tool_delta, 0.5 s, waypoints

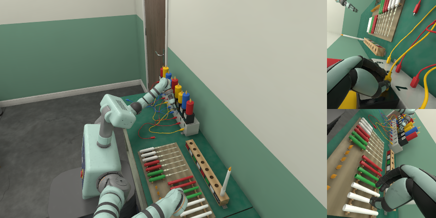R 77 899 492, 19 98 -2, 12 0 99, 21, tips 13 22 104, 20 56 105, 6 56 105. L 90 941 1265, 42 91 7, -17 1 99, 3, tips 17 -36 101, 21 -54 106, 6 -51 105. Base. Camera 1076, 0 60 80, 100 0 0

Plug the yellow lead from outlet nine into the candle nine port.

R499501500500500500500t500500500i500501500m500500500 L495503506500500502497t502469479i495525488m498521488 B500500500
